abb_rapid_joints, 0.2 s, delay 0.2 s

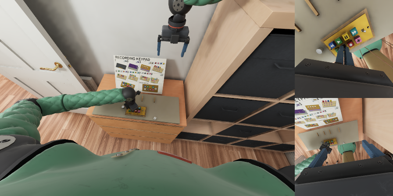R joints 127 30 -125 120 113 -64 74, 637 -61 461, 0 0 -100, 0 -100 0, 110. L joints 38 49 -75 126 48 -88 27, 495 159 60, 0 0 -100, -72 -69 -1, 5. Torso joints 838. Camera 133 9 803, 54 5 -84, 10 -100 0
T_ROB_R: MoveAbsJ [127.3,30.2,-125.5,119.6,112.7,-63.6,74.0], vmax, fine, tool0;
T_ROB_R: g_MoveTo 110.0;
T_ROB_L: MoveAbsJ [38.3,48.8,-75.1,125.9,47.9,-88.4,26.9], vmax, fine, tool0;
T_ROB_L: g_MoveTo 4.7;
Set_torso [837.7];

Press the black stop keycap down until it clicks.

T_ROB_R: MoveAbsJ [127.2,30.1,-125.4,119.4,112.7,-63.6,73.9], vmax, fine, tool0;
T_ROB_L: MoveAbsJ [37.9,48.6,-75.3,125.1,47.5,-87.8,26.6], vmax, fine, tool0;
T_ROB_L: g_MoveTo 7.4;
